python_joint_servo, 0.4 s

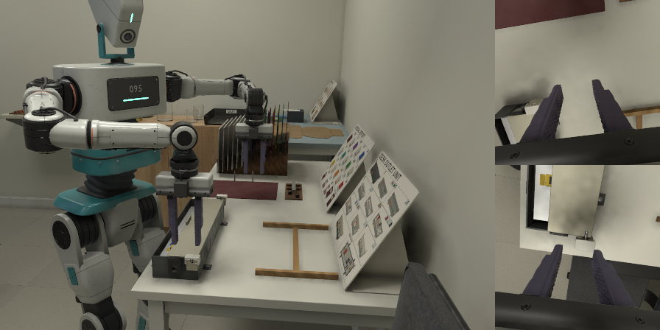R joints 81 34 -86 82 -97 88 -73, 534 -193 122, 1 0 -100, 87 50 0, 46. L joints 81 74 -84 121 86 -89 -13, 375 327 155, 0 0 -100, 87 49 0, 46. Torso joints 391. Base. Camera 1223 -912 579, -56 79 -26, 81 58 1
right.servo_j([1.417, 0.599, -1.506, 1.425, -1.700, 1.529, -1.266])
right.gripper.move(0.046)
left.servo_j([1.413, 1.284, -1.468, 2.108, 1.506, -1.550, -0.234])
left.gripper.move(0.046)
torso.move(0.391)
base.move(0.000, 0.000, 0.000)

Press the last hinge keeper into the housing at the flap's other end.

right.servo_j([1.489, 0.803, -1.455, 1.686, -1.624, 1.636, -1.212])
